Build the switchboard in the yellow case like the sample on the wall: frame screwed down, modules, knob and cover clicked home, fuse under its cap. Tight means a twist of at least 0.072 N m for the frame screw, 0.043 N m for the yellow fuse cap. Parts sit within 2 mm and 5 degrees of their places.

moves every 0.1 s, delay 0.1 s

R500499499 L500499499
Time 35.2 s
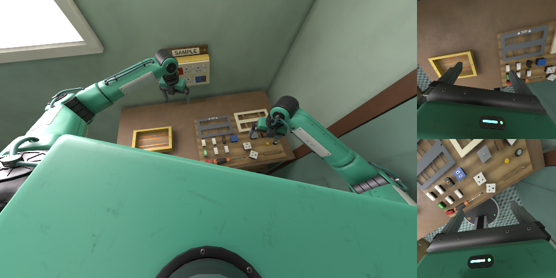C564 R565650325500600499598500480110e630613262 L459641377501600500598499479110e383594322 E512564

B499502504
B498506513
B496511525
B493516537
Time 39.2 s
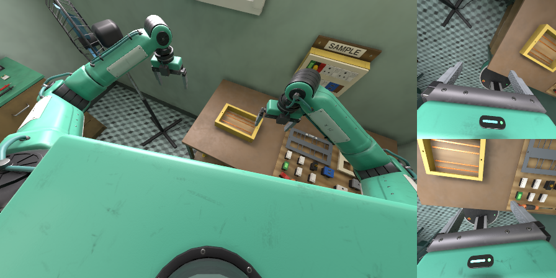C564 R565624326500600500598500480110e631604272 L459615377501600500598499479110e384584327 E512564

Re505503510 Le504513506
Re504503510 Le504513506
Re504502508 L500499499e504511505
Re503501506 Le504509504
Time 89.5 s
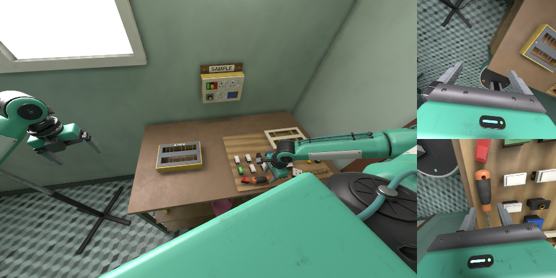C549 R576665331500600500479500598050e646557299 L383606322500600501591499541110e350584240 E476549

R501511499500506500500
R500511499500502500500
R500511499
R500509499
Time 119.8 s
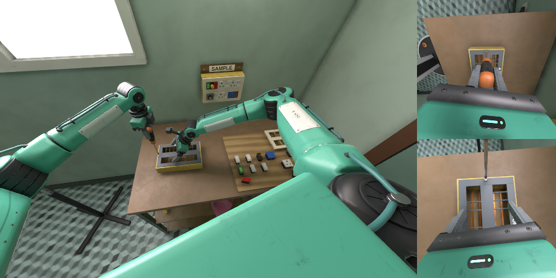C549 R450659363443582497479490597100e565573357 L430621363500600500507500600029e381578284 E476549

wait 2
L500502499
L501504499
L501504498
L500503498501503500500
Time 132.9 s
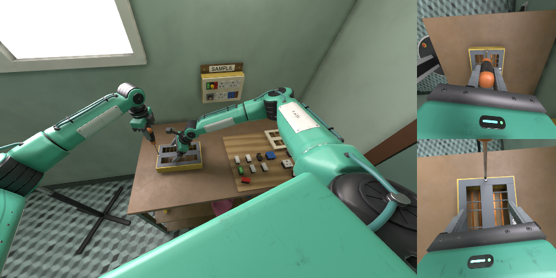C549 R450659363443582497479490597100e565573357 L430622362500600500508500600029e380575284 E476549

L500504499
L500503499500503500500
L500502499500521500500
L500502499500541500500
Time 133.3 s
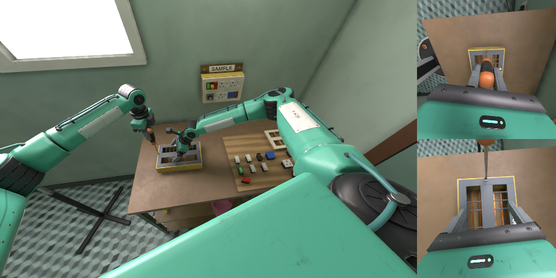C549 R449659363443582497479489597100e564573357 L430623363500600500522500598029e380576284 E476549

L499502499500549499500e499494501
L499502499500550499500
L500502499500551500500
L500501499500551500500
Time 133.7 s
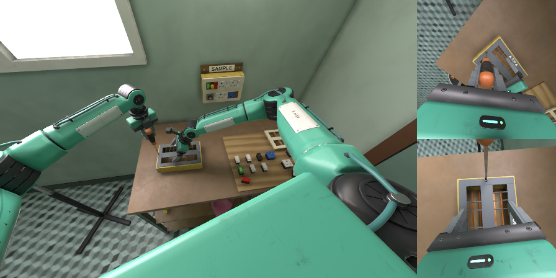C549 R449659363443582497479490597100e564573357 L430623363500600500583500555029e379573284 E476549

L500501499500551500500e500494501
L500501499500551500500
L500501499500551500500
L500501499500551499500
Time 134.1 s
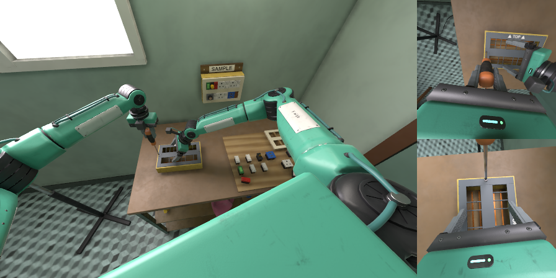C549 R449659363443582497479490597100e564573357 L430623363500600500598500481029e379571285 E476549

L500501499500551499500e501496502
L500501499500551499500
L500501499500550499500
L500501499500551499500
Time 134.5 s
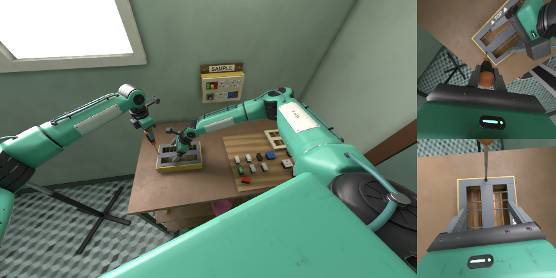C549 R449659363443582497479490597100e564573357 L430623363500600499556499417029e379569285 E476549

L500501499500551499500e501497501
L501501498501551500500
L501501498501551500500
L500501499500551499500e501498501
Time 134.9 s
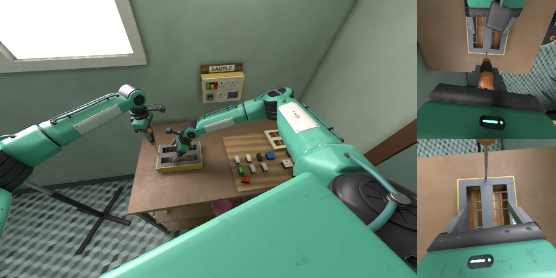C549 R449659363443582497479490597100e564573357 L430623363500600500482500402029e378568285 E476549

L500501500500551499500
L500501499500551499500
L500501499500551499500e501499501
L500501499500548499500
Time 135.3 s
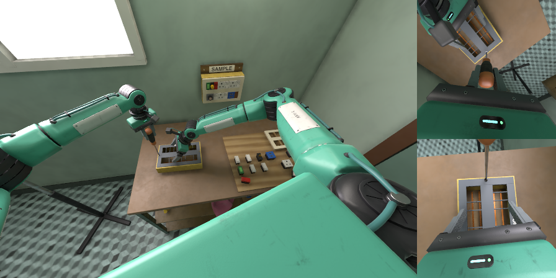C549 R449660363443582497479490597100e564573357 L430624363500600500425500434029e379567285 E476549

L501501498500531500500
hold
hold
L500501499
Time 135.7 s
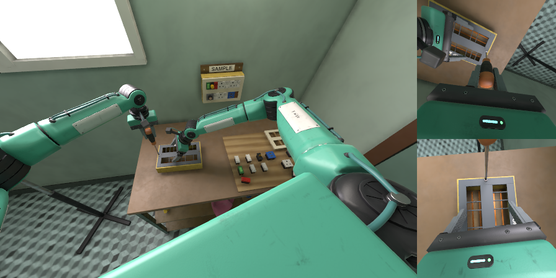C549 R449659363443582497479490597100e564573357 L430623363499600500407499464029e378566285 E476549

hold
hold
hold
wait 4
L500501498500496500500
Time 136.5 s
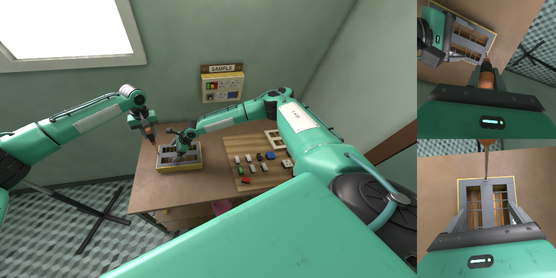C549 R449659363443582497479490597100e564573357 L430623363500600499406499465029e379566285 E476549

L500500498500491500500
L500497499500492499500
L500493499
L500490499
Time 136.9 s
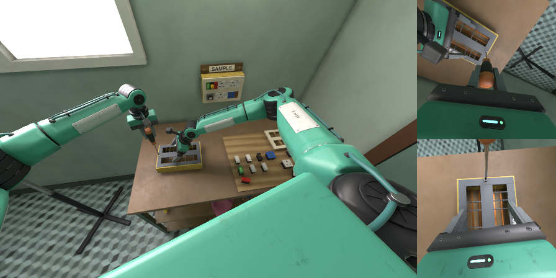C549 R450659363443582497479490597100e565573356 L430622363500600499410500456029e379566285 E476549

L500490498501496500500e500493501
L500493498500478501500
L500496499500460500500
L501499499500452500500
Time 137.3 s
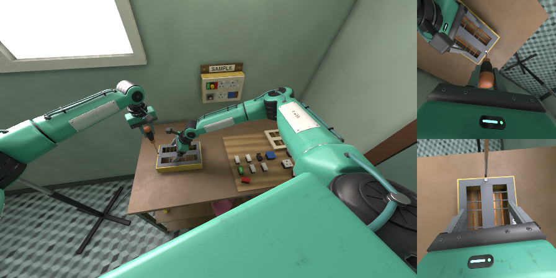C549 R450659363443582497479490597100e565573357 L430620363500600500423500436029e378564285 E476549

L500500499500450501500e502501501
L500499499500450501500
L500498499500450500500
L500499498500450500500
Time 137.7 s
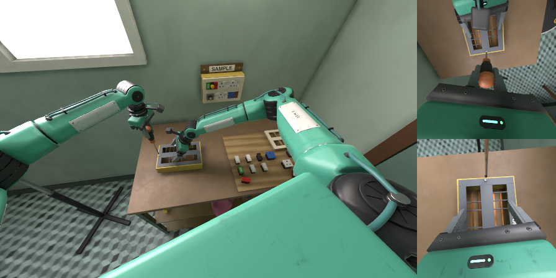C549 R449659363443582497479490597100e564573357 L430620363501600500498500400029e378566285 E476549

L499499499500450501500e502503501
L500499499500450501500
L500499499500450500500
L500499498501450500500e501502501
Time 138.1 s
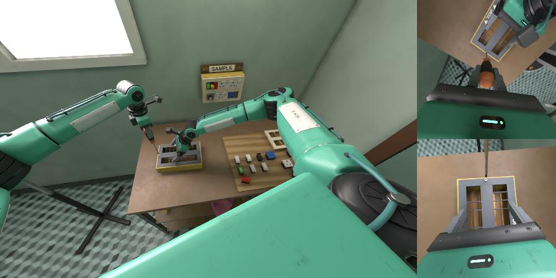C549 R449659363443582497479490597100e564573356 L430620363500600500569499427029e378567285 E476549

L500499498500450501500
L500498499500450500500
L500499499500449500500
L500499498500450501500e502502501
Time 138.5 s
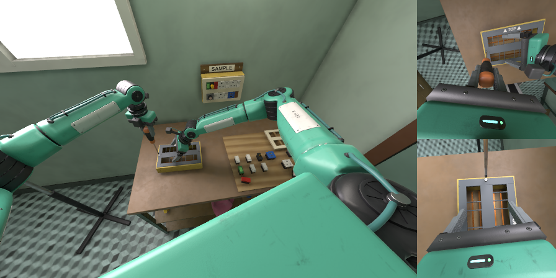C549 R450659363443582497479490597100e565573357 L430620363500600500600500496029e379569284 E476549

L500499498500450501500
L500499499501450500500
L500499499501453500500
L500499498500472500500
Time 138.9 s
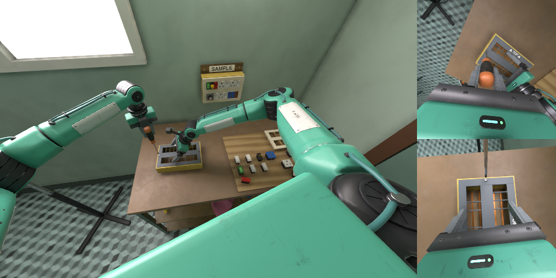C549 R449659363443582497479490597100e564573357 L430620363500600500580500559029e379570284 E476549

L500499498500491500500
hold
hold
R509498500 L511497500500495500500
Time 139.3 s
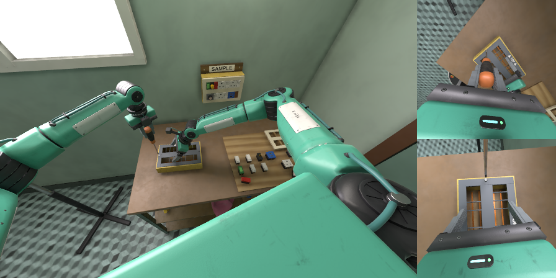C549 R450659363443582497479490597100e565573357 L430620362500600500570500572029e379571284 E476549

R518497501 L523495502500489500500e514497511
R529495502 L533494503500486501500
R539495504 L539494504501483501500
R544496504e536494493 L542495504501482500500
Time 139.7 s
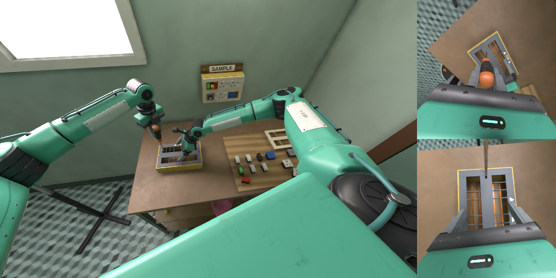C549 R462658365443582497480489597100e576572355 L443618364499600500553500585029e387570290 E476549

R545497504 L543496503500482499500
R545498504 L542497503500481500500
R546499504 L541498504501481500500e532500516
R546500504 L541498504501481500500e532500514
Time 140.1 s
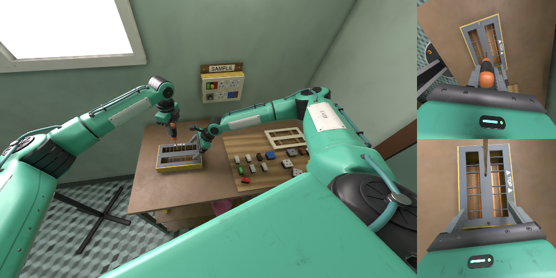C549 R479657367442582497479489597100e590570351 L460617366500600500530500595029e396571296 E476549

R545501504 L541499503500482500500e535501514
R542502504 L541501503500482500500e535500512
R537502503 L539501504501482500500
R528502502 L531501502501485500500
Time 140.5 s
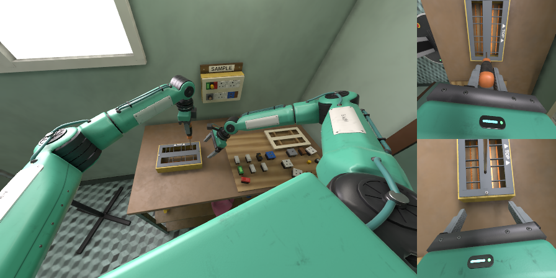C549 R499658369443582497479489597100e606569343 L478618368500600500501500600029e411571301 E476549

R518502501 L522501500501490500500
R508500500 L510500500501495499500
hold
L499499498500500500500
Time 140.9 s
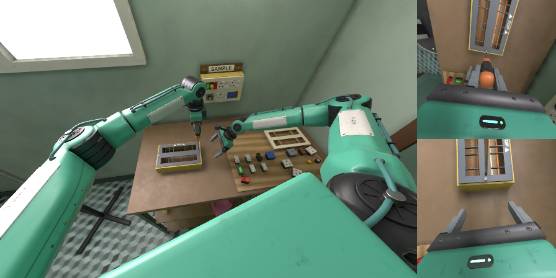C549 R506659370443582497479489597100e612569339 L486619369500600500488500599029e419572304 E476549

hold
hold
hold
hold
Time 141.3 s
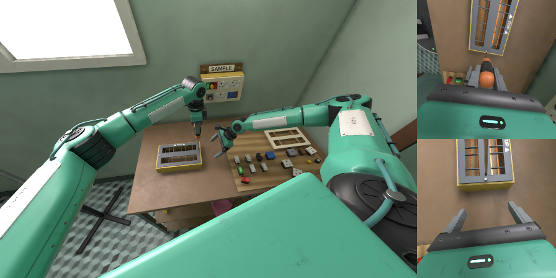C549 R506659370443582497479489597100e612569339 L486619369500600500488500599029e419572304 E476549

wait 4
R499498498
hold
R499499499
hold
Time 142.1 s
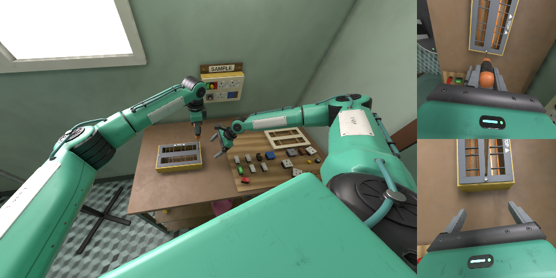C549 R506659370443582497479489597100e612569339 L486619369500600500488500599029e419572304 E476549

hold
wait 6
L499503499
L499507498
L500507498
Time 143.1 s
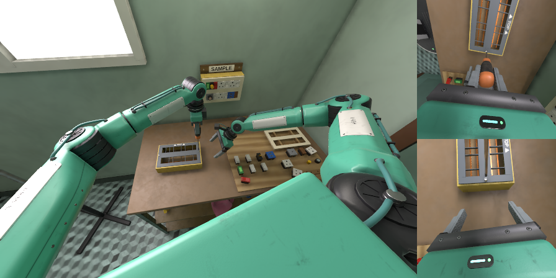C549 R506659370443582497479489597100e612569339 L486620369500600500488500599029e419572304 E476549

L500505498
L500504498
L499504499500504500500
L499503499500523500500
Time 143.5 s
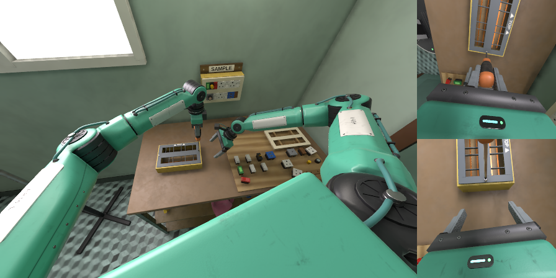C549 R506659370443582497479489597100e612569339 L486623369500600500491500600029e420574304 E476549

L499502499500543500500
L499502499499552499500e500494501
L499502499499553499500
L500502498500554500500
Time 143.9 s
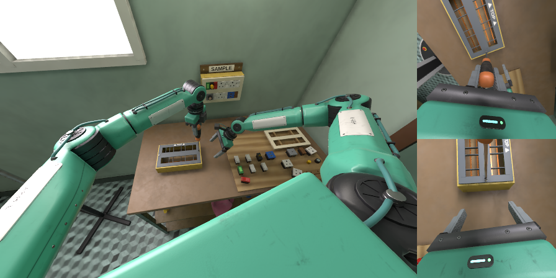C549 R506659370443582497479490597100e612569339 L486622370500600500559500581029e419571304 E476549

L500502498500554500500
L499502499500553499500e500494501
L499502499500554499500
L500502499500553500500
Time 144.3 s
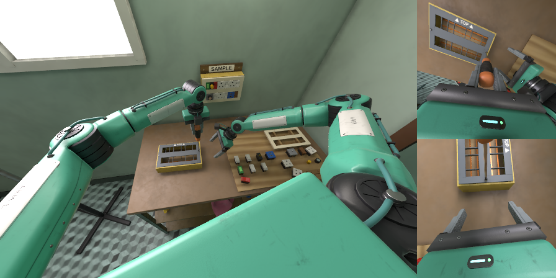C549 R506659370443582497479489597100e612569339 L486623370500600500598500522029e419570304 E476549

L500502499500553500500
L499502499500554499500e501497501
L499502499500554499500
L500502499500554499500
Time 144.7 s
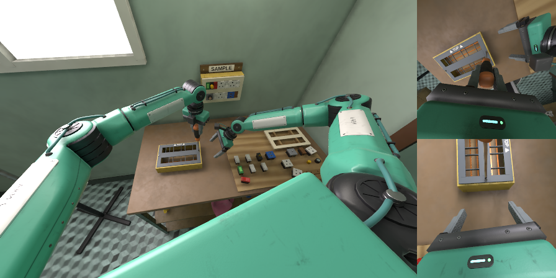C549 R506659370443582497479489597100e612569339 L486623370500600500576500435029e419567305 E476549

L500501498500554500500
L500501498500554499500e502498501
L499501499500554499500
L500501498500554499500
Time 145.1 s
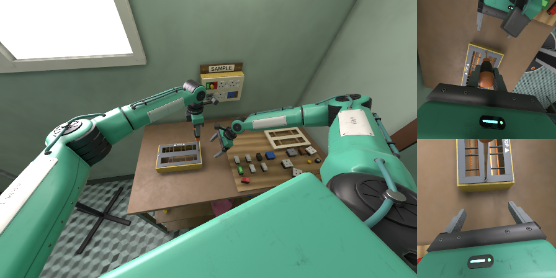C549 R506659370443582497479489597100e612569339 L486623370500600499504499400029e419566305 E476549

L500501498500553499500e502497501
L500501498500553499500
L500501498500554499500
L500501498500554499500
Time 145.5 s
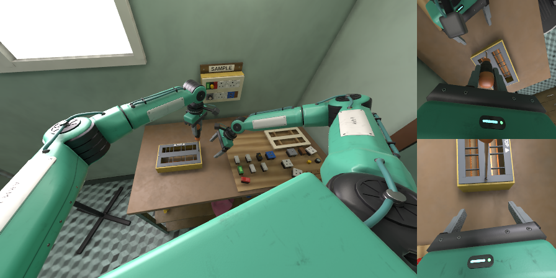C549 R506659370443582497479489597100e612569339 L486623369500600500430500429029e419565305 E476549

L500501499500553499500e503499501
L500501499500554499500
L500501498500554499500
L500501498500553499500e502498501
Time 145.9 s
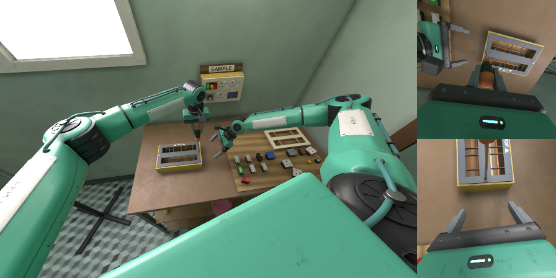C549 R506659370443582497479489597100e612569339 L486623370500600500400500492029e419565305 E476549

L499500498500550499500
L500497498500531499500
L500493499500507500500
L500493499500479500500
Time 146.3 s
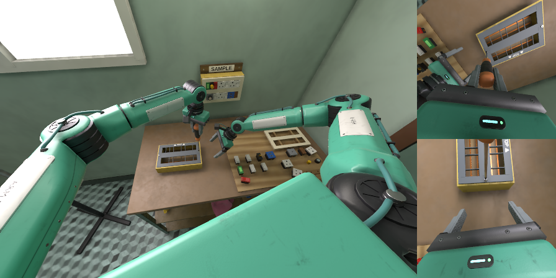C549 R506659370443582497479490597100e612569339 L486622369500600500412500547029e419563305 E476549

L499496498500457500500e503500501
L499498498500449500500e503500501
L499499498501448500500
L499499498501447501500
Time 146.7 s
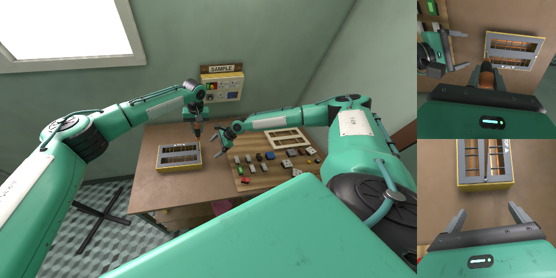C549 R506659370443582497479489597100e612569339 L486621369500600500401500486029e419563305 E476549

L499499499500447501500e503502500
L500499499500447500500
L500498498500447500500
L500498498500447500500e502500500
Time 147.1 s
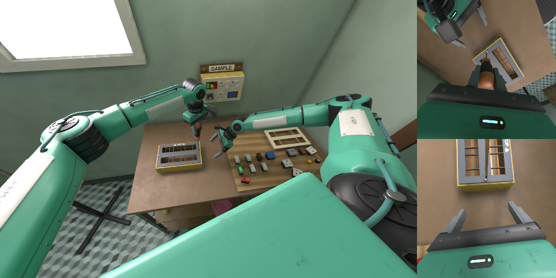C549 R506659370443582497479490597100e612569339 L486621369500600500451500413029e418565304 E476549

L499499498500447500500
L499499499500447501500
L500499499500447501500
L500499498501447500500e501502500
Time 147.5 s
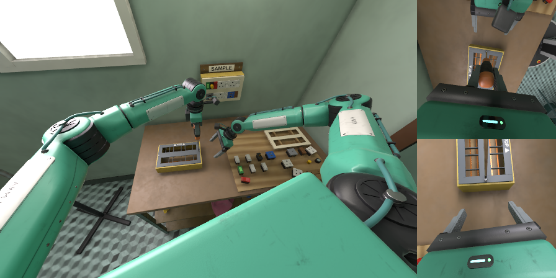C549 R506659370443582497479489597100e612569339 L486621369500600500531500405029e419565304 E476549

L499499498501447500500
L499498498500447500500
L499498498500447500500
L499499499500447500500e502501500
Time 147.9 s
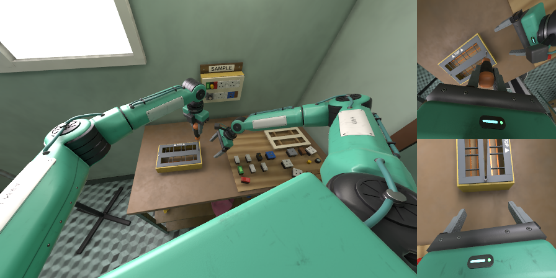C549 R506659370443582497479489597100e612569339 L486621369500600500591500458029e418567304 E476549

L500499499500447500500
L500499498500447501500
L499499498500447501500
L499498498501447500500e503504501
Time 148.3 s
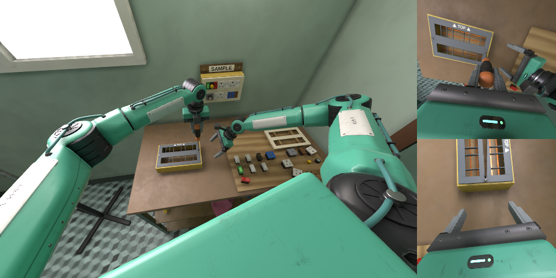C549 R506659370443582497479489597100e612569339 L486621369500600499593500538029e419569304 E476549

L500499498501447500500
L500499498501447500500
L500499498500451500500e503503500
L499499499500470500500
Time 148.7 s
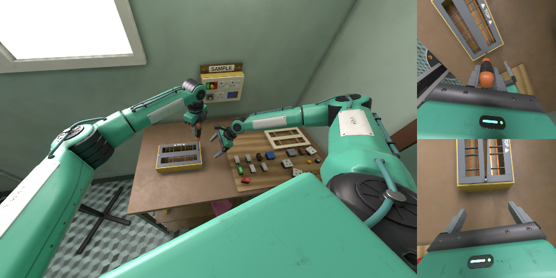C549 R506659370443582497479489597100e612569339 L486621369500600500546500589029e419570304 E476549

L499498499501490500500
hold
L500498498500500500500
hold
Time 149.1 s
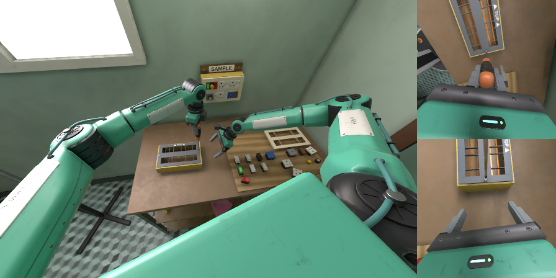C549 R506659370443582497479489597100e612569339 L486621369500600500530500595029e419570304 E476549

hold
L499499499
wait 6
L499501498
L499504498
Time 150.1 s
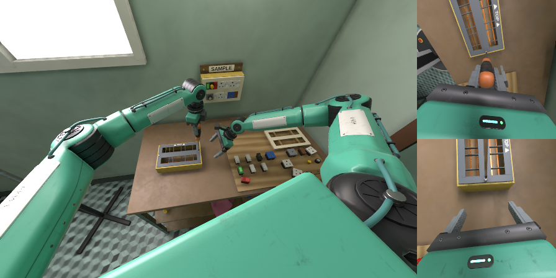C549 R506659370443582497479489597100e612569339 L486621369500600500530500595029e419571304 E476549

L499505498
L500503498500503500500
L499503498500522500500
L499503498500543500500
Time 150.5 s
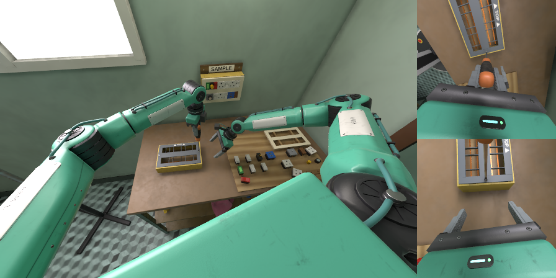C549 R506659370443582497479489597100e612569339 L486623369500600500531500595029e419571304 E476549

L499502499499552500500e501496500
L499502499499553500500
L500502499500553500500
L500502498500554500500e501497500
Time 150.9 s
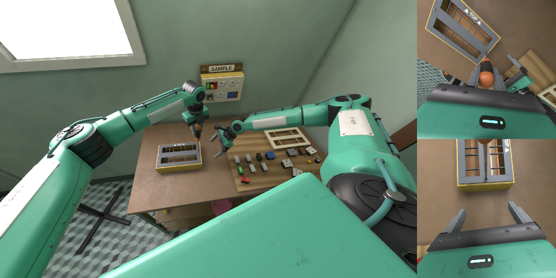C549 R506659370443582497479489597100e612569339 L486623369500600500591500541029e419569304 E476549

L499502498500554500500
L499502499500553499500
L499502499500553500500e502497501
L500502498500554500500
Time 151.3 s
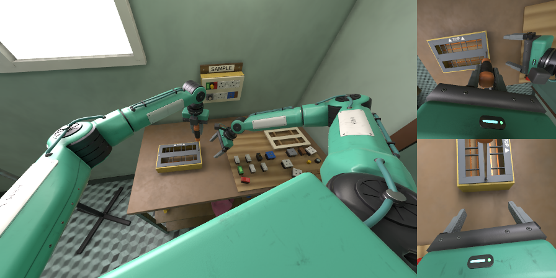C549 R506659370443582497479489597100e612569339 L486623369500600500596500471029e418568304 E476549

L500502498500554500500
L500502499500553500500e503498501
L500502499500553499500
L500502498500554499500
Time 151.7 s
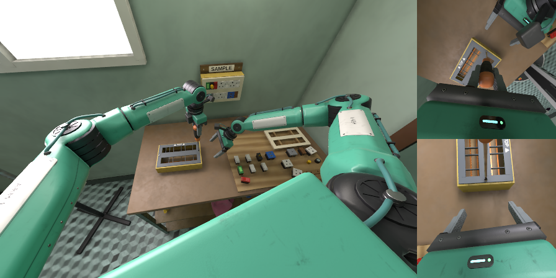C549 R506659370443582497479489597100e612569339 L486623369500600500534500406029e419566305 E476549

L500502498500554499500e502498501
L500502498500553499500
L500502498500554499500
L500502498500554500500
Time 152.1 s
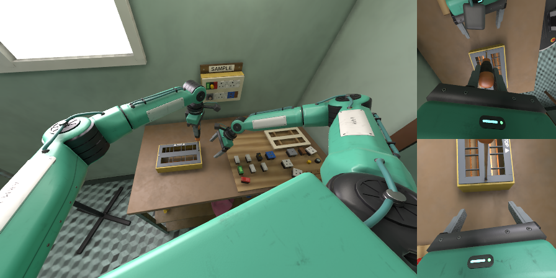C549 R506659370443582497479489597100e612569339 L486623369500600500455500411029e418565305 E476549

L500502498500553499500e502498501
L499502498499554499500
L499502498499554499500
L500502498500554500500
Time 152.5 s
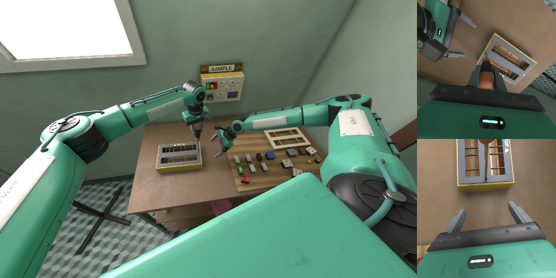C549 R506659370443582497479489597100e612569339 L486623369500600500404500473029e418564305 E476549

L500503498500553500500e502499500
L499502498500549499500
L499498498499531499500
L500494498500507500500
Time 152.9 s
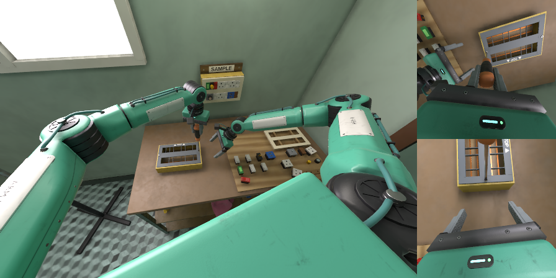C549 R506659370443582497479489597100e612569339 L486623369500600500411500545029e418564305 E476549

L500494498500479500500
L499496498500457500500e503499501
L499498499500449500500e502500500
L500498499500448500500
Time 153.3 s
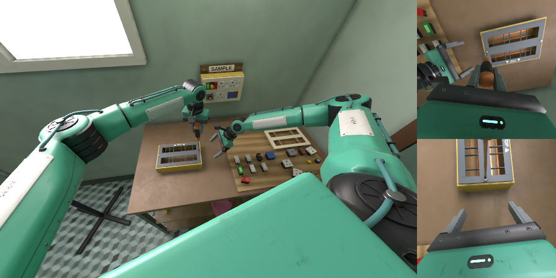C549 R506659370443582497479489597100e612569339 L486622369500600500400500506029e418563305 E476549

L500499499500447501500
L500499498500447501500e503501500
L499499498501447501500
L499499498501447501500
